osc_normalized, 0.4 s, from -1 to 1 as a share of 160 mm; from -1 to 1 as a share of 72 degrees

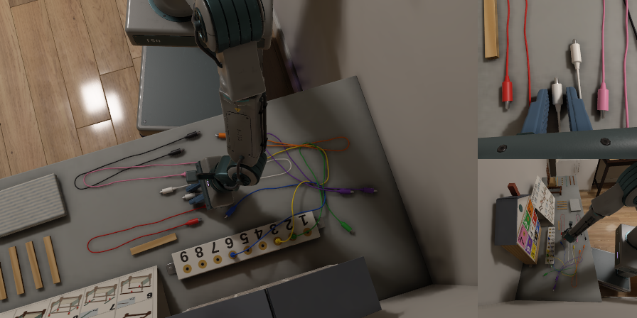R 541 46 16, 17 -56 -81, -96 -29 -1, 20. Camera 726 166 1309, -21 -1 -98, -3 100 -1

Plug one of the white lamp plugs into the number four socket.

[0.000, 0.000, 0.024, 0.000, 0.000, 0.000, 0.99]
